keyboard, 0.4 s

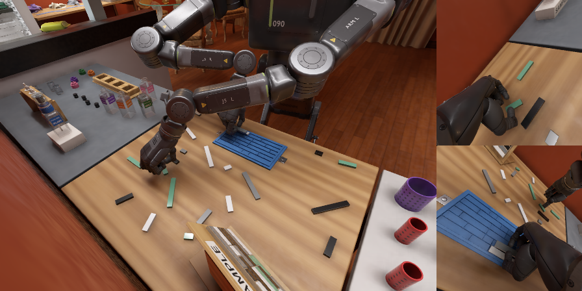R 37 467 591, 12 98 17, -61 20 -76, 3, tips 17 34 106, 19 58 108, 7 45 64, -10 42 58, -22 41 52. L -198 472 435, 3 99 11, 89 -8 46, 10, tips 18 -29 107, 18 -64 108, 6 -44 74, -10 -40 66, -22 -39 59. Base. Camera 490, -4 67 74, 100 6 0

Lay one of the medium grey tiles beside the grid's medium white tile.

R> f1 s1 e1 x3 L> f1 w1 x1
